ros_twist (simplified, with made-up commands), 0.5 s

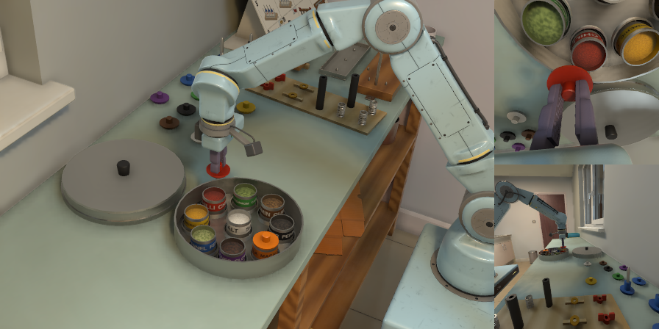R 584 131 103, -1 -1 -100, 0 100 -1, 14. Camera 77 1107 920, 33 -73 -59, -89 -44 5

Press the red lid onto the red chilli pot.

twist: {linear: {x: -0.010, y: 0.038, z: -0.038}, angular: {x: 0.00, y: 0.00, z: 0.00}}
gripper: {position: 0.000}
